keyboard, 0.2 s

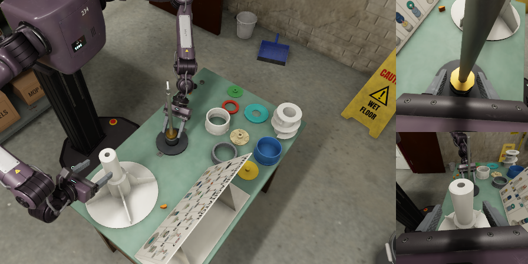R -301 938 512, 43 42 80, 88 0 -48, 81. L -85 1143 807, -26 71 -66, -93 0 37, 59. Base. Camera 1915, 2 82 58, 100 -2 0

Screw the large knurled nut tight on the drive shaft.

L> a1 q21
